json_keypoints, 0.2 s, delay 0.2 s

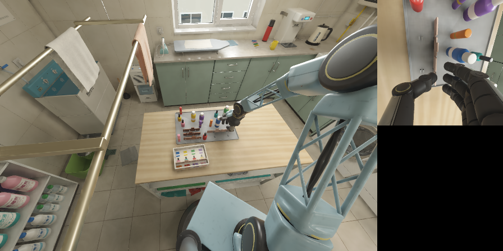R 654 283 109, 23 17 -96, 77 56 29, 12, tips 0 -19 175, 30 17 178, 0 17 178, -30 17 178. Base. Head 31 53. Camera 4 240 874, 51 31 -80, 51 -86 0
{"arm": {"points": [625.8, 262.8, 224.2, 641.1, 274.0, 104.6, 666.2, 292.3, 113.9], "thumb": [0.0, -19.0, 175.5], "index": [30.3, 17.0, 177.9], "middle": [0.0, 16.7, 178.0], "ring": [-30.3, 16.9, 178.0]}, "base": [0.0, 0.0, 0.000], "head": [0.539, 0.930]}

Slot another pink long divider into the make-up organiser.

{"arm": {"points": [632.4, 260.1, 203.5, 649.1, 271.9, 84.1, 674.3, 290.4, 94.0], "thumb": [0.0, -18.2, 175.4], "index": [30.3, 17.1, 177.9], "middle": [0.0, 17.2, 178.0], "ring": [-30.3, 17.0, 178.0]}, "base": [0.1, 0.0, 0.000], "head": [0.537, 0.929]}
